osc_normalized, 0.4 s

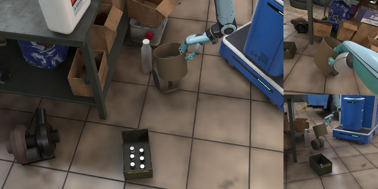R 684 -167 309, 32 14 -94, 52 -85 5, 0, tips 23 70 136, 25 83 150, 5 84 151, -15 91 146, -34 89 130. Camera 1464 654 1604, -29 -49 -82, -83 56 -4

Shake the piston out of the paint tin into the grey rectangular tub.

[0.470, 0.325, -0.008, 0.253, -0.132, 0.065, 1.00, 0.000, 0.000, 0.000, 0.000, 0.000, 0.000, 0.000, 0.000, 0.000, 0.000, 0.000, 0.000, -0.010, -0.012, 0.004]
